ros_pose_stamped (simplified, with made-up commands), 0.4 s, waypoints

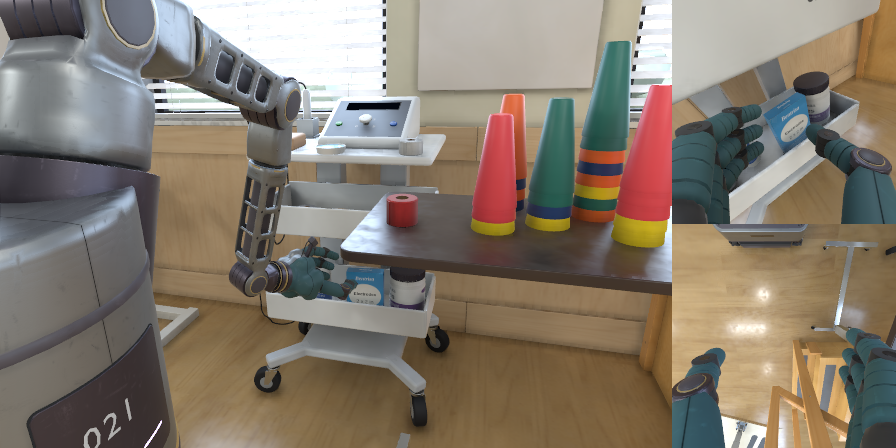R 748 129 903, 0 0 -100, 0 100 0, 202, tips 0 -119 232, 37 116 235, 0 116 235, -37 116 235. L 78 971 485, 40 86 -33, 83 -49 -27, 75, tips 0 53 232, 37 -50 235, 0 -50 234, -37 -50 235. Camera 484 -278 1102, -29 90 -33, 95 30 -3
right_pose: {position: {x: 0.7482, y: 0.1292, z: 0.9030}, orientation: {x: 0.000, y: -1.000, z: 0.001, w: 0.001}}
right_gripper: {position: 0.2017}
right_thumb: {thumb_x: 0.0000, thumb_y: -0.1190, thumb_z: 0.2321}
right_index: {index_x: 0.0368, index_y: 0.1164, index_z: 0.2347}
right_middle: {middle_x: 0.0000, middle_y: 0.1164, middle_z: 0.2347}
right_ring: {ring_x: -0.0368, ring_y: 0.1164, ring_z: 0.2347}
left_pose: {position: {x: 0.0776, y: 0.9709, z: 0.4854}, orientation: {x: -0.743, y: -0.335, z: -0.439, w: 0.378}}
left_gripper: {position: 0.0747}
left_thumb: {thumb_x: 0.0000, thumb_y: 0.0530, thumb_z: 0.2317}
left_index: {index_x: 0.0368, index_y: -0.0497, index_z: 0.2346}
left_middle: {middle_x: 0.0000, middle_y: -0.0500, middle_z: 0.2342}
left_ring: {ring_x: -0.0368, ring_y: -0.0498, ring_z: 0.2346}

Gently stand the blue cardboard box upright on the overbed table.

right_pose: {position: {x: 0.7482, y: 0.1291, z: 0.9030}, orientation: {x: 0.000, y: -1.000, z: 0.001, w: 0.000}}
left_pose: {position: {x: 0.0948, y: 1.0605, z: 0.4629}, orientation: {x: -0.762, y: -0.213, z: -0.474, w: 0.387}}
left_gripper: {position: 0.0745}
left_thumb: {thumb_x: 0.0000, thumb_y: 0.0530, thumb_z: 0.2316}
left_index: {index_x: 0.0369, index_y: -0.0504, index_z: 0.2343}
left_middle: {middle_x: 0.0000, middle_y: -0.0504, middle_z: 0.2341}
left_ring: {ring_x: -0.0369, ring_y: -0.0502, ring_z: 0.2347}
